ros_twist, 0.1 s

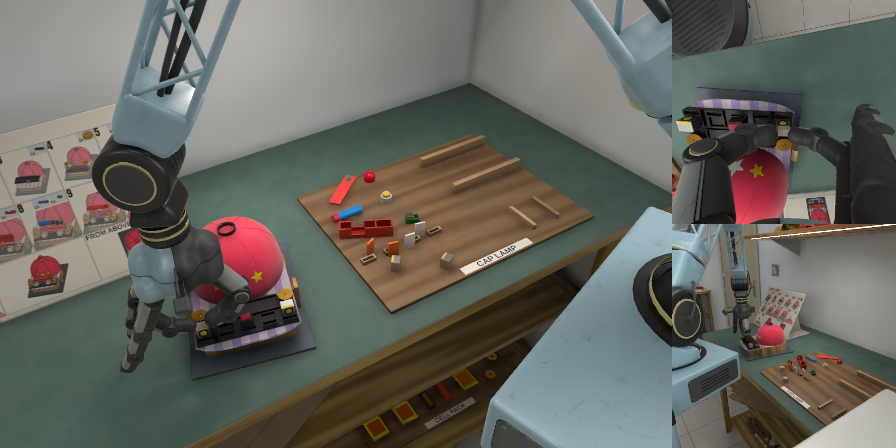R 577 299 76, -1 0 -100, 49 87 -1, 11, tips 0 -20 157, 30 102 174, 0 15 160, -30 95 176. Camera 77 481 656, 56 -52 -64, -71 -70 -6

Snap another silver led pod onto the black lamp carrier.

twist: {linear: {x: 0.004, y: -0.001, z: 0.004}, angular: {x: 0.00, y: 0.00, z: 0.00}}
gripper: {position: 0.000}
thumb: {thumb_x: 0.000, thumb_y: -0.030, thumb_z: 0.024}
index: {index_x: 0.000, index_y: -0.022, index_z: 0.013}
middle: {middle_x: 0.000, middle_y: 0.055, middle_z: 0.039}
ring: {ring_x: 0.000, ring_y: 0.000, ring_z: 0.000}
